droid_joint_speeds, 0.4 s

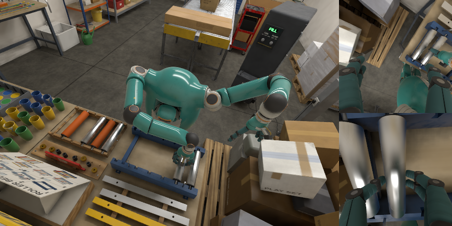R joints 110 6 -80 80 -86 83 6, 346 179 76, 1 -1 -100, 0 -100 1, 39, tips 0 -28 145, 12 28 146, -12 28 146. L joints 63 133 -28 117 -47 99 -43, 253 418 337, 0 0 -100, 45 -89 0, 126, tips 0 75 145, 12 -74 147, -12 -74 147. Torso joints 467. Base. Camera 789 137 930, -67 -12 -73, -31 94 12

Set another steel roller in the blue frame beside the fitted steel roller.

[-0.02, -0.02, -0.02, -0.01, -0.02, -0.02, 0.00, 0.77, 0.000, -0.071, 0.032, 0.000, 0.059, 0.019, 0.000, 0.059, 0.019, 0.00, 0.00, 0.00, 0.00, 0.00, 0.00, 0.00, 0.00, 0.000, 0.000, 0.000, 0.000, 0.000, 0.000, 0.000, 0.000, 0.000, 0.000, 0.000, 0.000, 0.000]
